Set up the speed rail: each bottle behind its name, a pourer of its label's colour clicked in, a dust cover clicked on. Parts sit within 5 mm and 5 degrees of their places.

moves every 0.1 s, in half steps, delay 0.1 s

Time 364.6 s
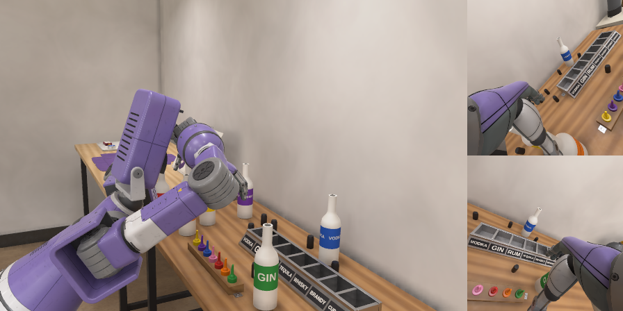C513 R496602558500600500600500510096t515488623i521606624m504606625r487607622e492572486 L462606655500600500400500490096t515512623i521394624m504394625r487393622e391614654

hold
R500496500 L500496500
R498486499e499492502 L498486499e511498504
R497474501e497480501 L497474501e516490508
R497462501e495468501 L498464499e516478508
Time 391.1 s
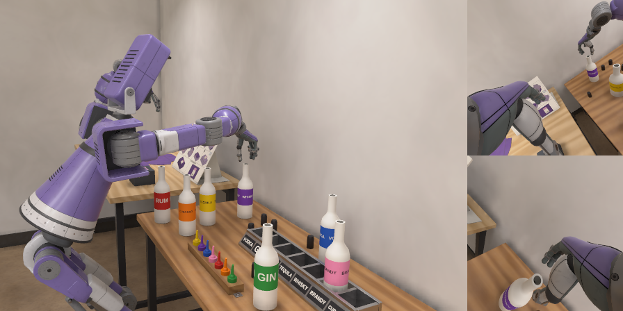C513 R518608713500600500576500566053t515513624i523581625m507581625r490540566e481564624 L399561751500600500411500455096t515512623i523394624m506394625r490460566e342576731

R498546499t500505500i501495500m500495500
R500552500t500504500i500495500m500495500
R501544498t500504500i500495500m500495500
R500530500t500503500i500495500m500495500
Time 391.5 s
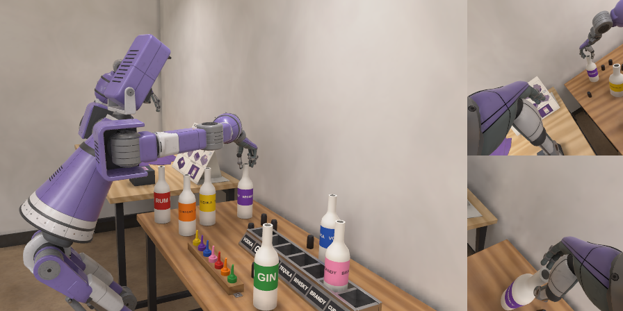C513 R517618713500600500576500565041t515518624i524575625m507574625r490540566e482568623 L399561751500600500411500455096t515512623i523394624m506394625r490460566e342576731

R500514500t500503500i500495500m500495500
Rt500504500i500495500m500495500
Rt500504500i500495500m500495500
Rt500504500i500495500m500495500
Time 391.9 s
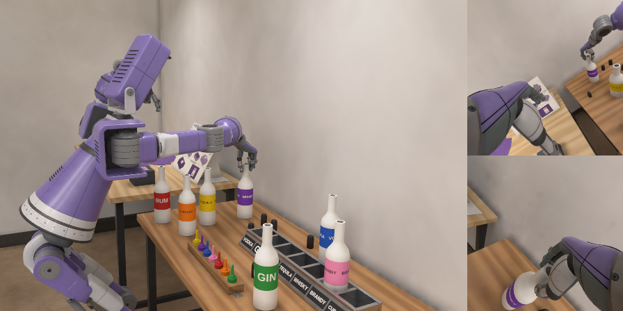C513 R517620713500600500576500565031t515522624i524569625m507568625r490540566e482570623 L399561751500600500411500455096t515512623i523394624m506394625r490460566e342576731

Rt500504500i500495500m500495500
Rt500504500i500495500m500495500
Rt500504500i500495500m500499500
Rt500501500i500499500m500499500
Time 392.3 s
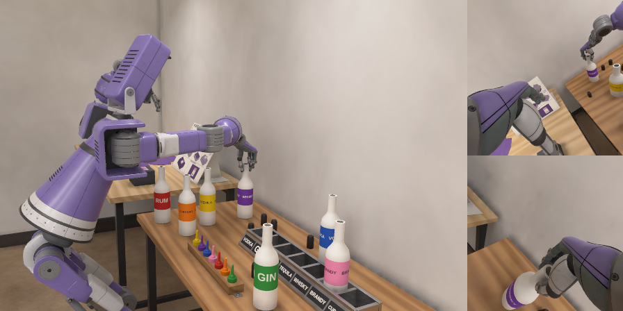C513 R517620713500600500576500566022t515526625i524563626m507563626r490540566e482570623 L399561751500600500411500455096t515512623i523394624m506394625r490460566e342576731

Rt500508498i499497499m499496498r500500499
Rt501515496i498493498m499492497r500500497
hold
Ri499492497m500491497r500500497
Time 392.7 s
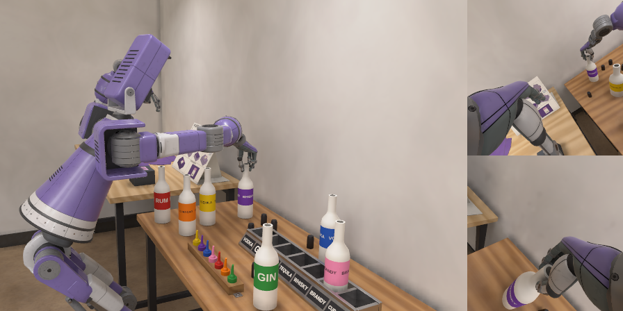C513 R517620713500600500576500566020t515527624i523563626m506563625r490540563e482570623 L399561751500600500411500455096t515512623i523394624m506394625r490460566e342576731

Rm500492497r500500497
R500490500t501514496
R500480500i499493498r500500497
R500470500t501515496
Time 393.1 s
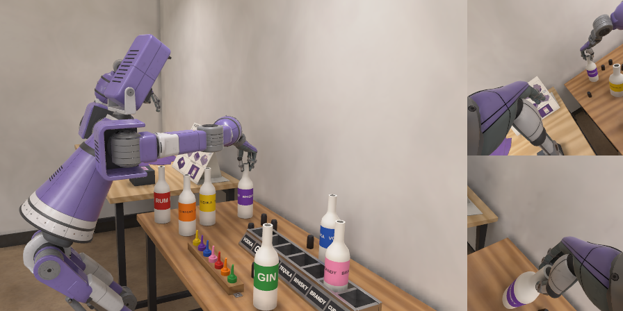C513 R517619713500600500576500565020t515527624i524562625m506562625r490540561e482570623 L399561751500600500411500455096t515512623i523394624m506394625r490460566e342576731

R500466497t501517495i499492497m500491496r500501497
R504462485500504500500t501519494i498490497m500490496
R508462471500508500500t501520494r500501498
R512466453500512500500r500501498
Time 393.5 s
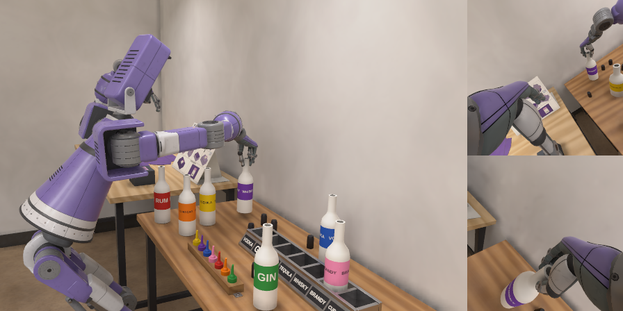C513 R518612710500600500577500563020t515528624i524562625m507562626r490542557e484566620 L399561751500600500411500455096t515512623i523394624m506394625r490460566e342576731

R515466436500514500500r500501499
R522468418500518500500
R527468404500520500500
R531474397499520502500
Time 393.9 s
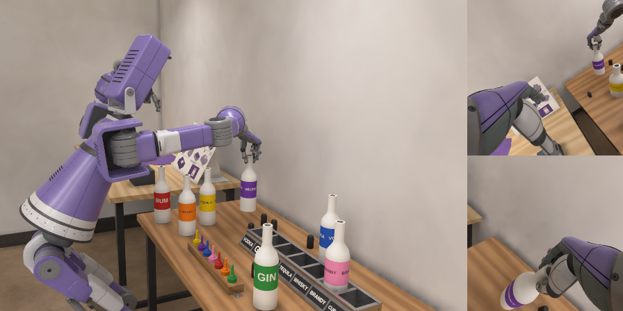C513 R522606697501600500584499555020t515527624i524562625m507562626r490542556e490562610 L399561751500600500411500455096t515512623i523394624m506394625r490460566e342576731

R533478394499518502500
R536486391499516502500
R536492393499514502500
R539496393500514500500
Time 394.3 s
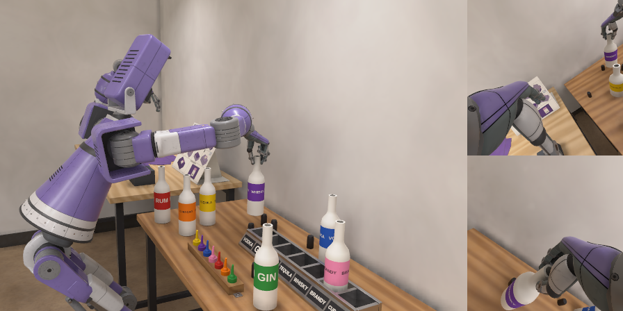C513 R529603674500600500590500544020t515527624i524562625m507562626r490542556e496559590 L399561751500600500411500455096t515512623i523394624m506394625r490460566e342576731

R538496395500512500500
R539496393499514502500
R538494395499514502500
R539496393500514500500
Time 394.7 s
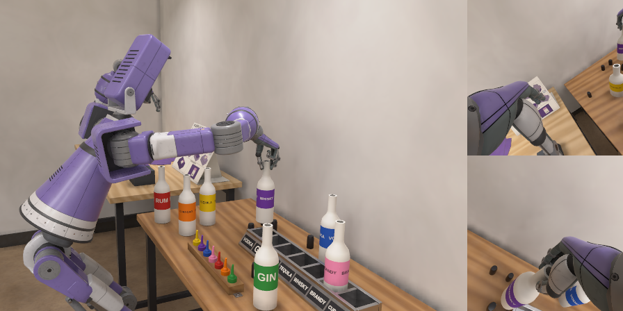C513 R537603652500600500594500535020t515527624i524562625m507562626r490542556e498560571 L399561751500600500411500455096t515512623i523394624m506394625r490460566e342576731

R538496395500512500500
R539496393499514502500
R536496396499514502500
R538496395500514500500t503520494m499489495r500501500
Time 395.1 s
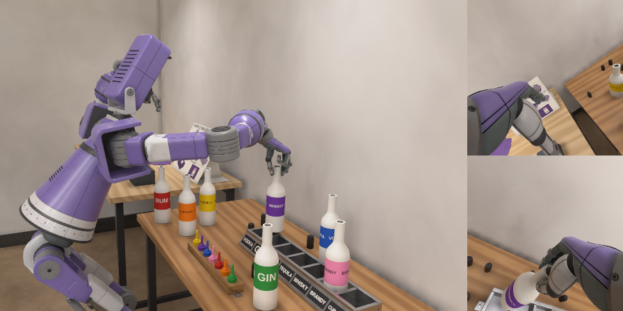C513 R545602629500600500597500525020t515527624i524562625m507562626r490542556e495562554 L399561751500600500411500455096t515512623i523394624m506394625r490460566e342576731

R539496393498514499500e477504436
R538496395498514499500e475502442
R536496396500514500500e474504446
R538496395500514500500e472506452
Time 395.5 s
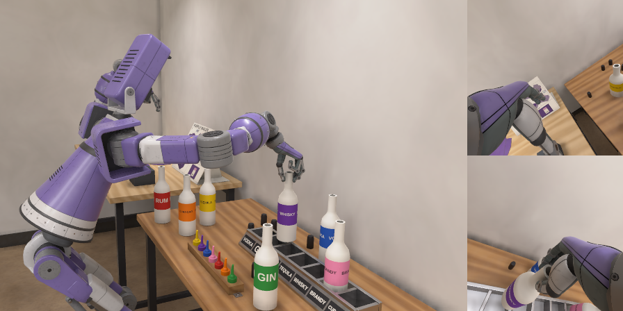C513 R553602607500600500599500515019t516527624i524562625m507562625r490543556e490563540 L399561751500600500411500455096t515512623i523394624m506394625r490460566e342576731

R539496396500512500500e474506459
R539496393500514500500e474506462
R536496396500514500500e478504467
R539496393498514499500e478502473
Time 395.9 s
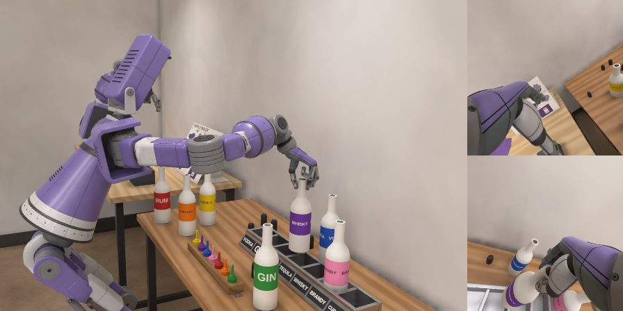C513 R562602582500600500600500504019t516527624i524562625m506562625r490543556e484565529 L399561751500600500411500455096t515512623i523394624m506394625r490460566e342576731

R539494396498514499500
R532496408500512500500
R526496426500510500500
R521496445498508499500
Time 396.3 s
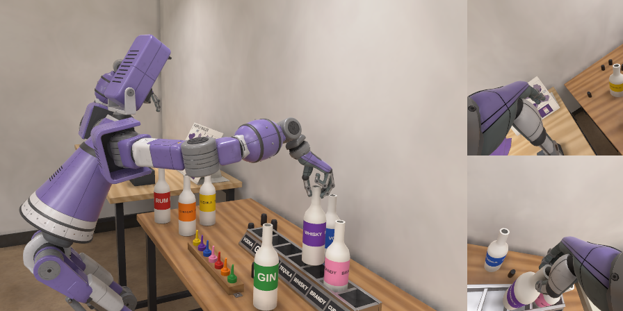C513 R569602564500600500600500497019t516527624i524562625m506562625r490543556e481565525 L399561751500600500411500455096t515512623i523394624m506394625r490460566e342576731

R515496458498506499500
R506498479
R501498493500502500500
Rt500520494m499490496
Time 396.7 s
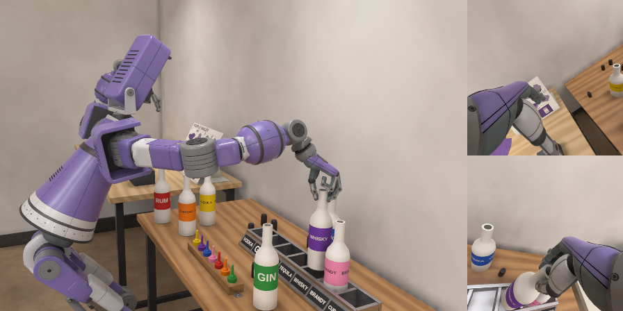C513 R571602557500600500600500493019t516527624i524562625m506562625r490543556e480565525 L399561751500600500411500455096t515512623i523394624m506394625r490460566e342576731

hold
R500498503
R502504504
R503514502
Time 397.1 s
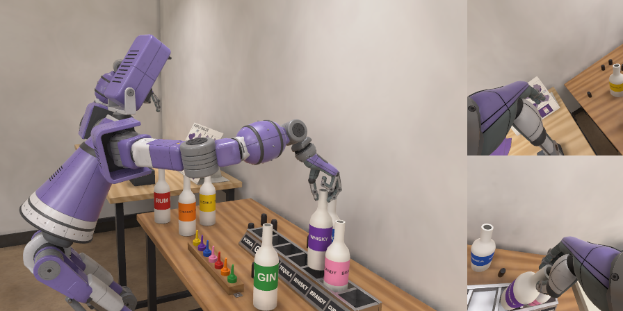C513 R571602557500600500600500493019t515528624i524562625m506562626r490543556e481565525 L399561751500600500411500455096t515512623i523394624m506394625r490460566e342576731

R502520501
R500524500
R500520500
R500518500
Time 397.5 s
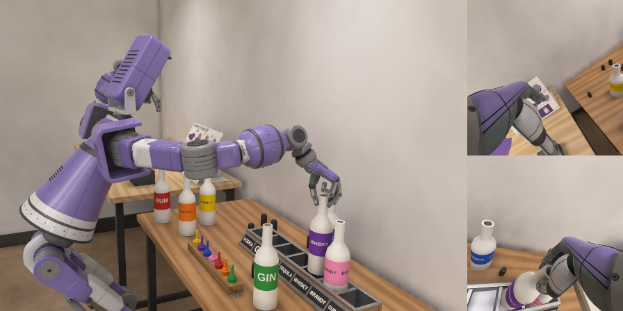C513 R572606557500600500600500493019t515528624i524562625m506562626r490543556e481567525 L399561751500600500411500455096t515512623i523394624m506394625r490460566e342576731

hold
R500502500
hold
hold
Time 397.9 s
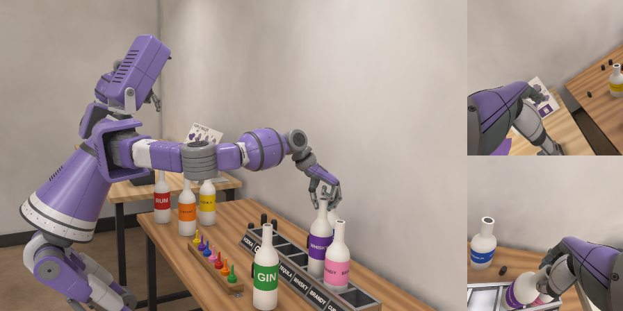C513 R572609557500600500600500493019t515528624i524562625m506562626r490543556e481567525 L399561751500600500411500455096t515512623i523394624m506394625r490460566e342576731

R499514502
R499530502
R500540500
R500538500
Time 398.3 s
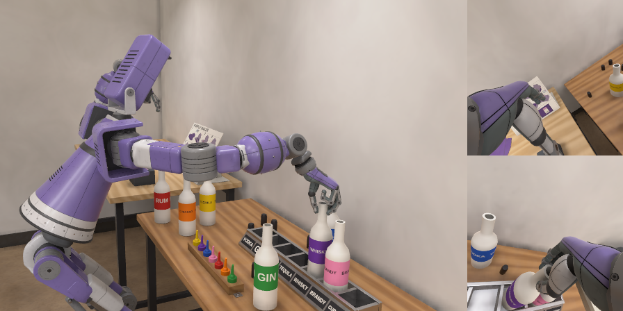C513 R572614557500600500600500493019t515528624i524562625m506562626r490543556e480569524 L399561751500600500411500455096t515512623i523394624m506394625r490460566e342576731

R500530500
R498520499
R498508499
hold
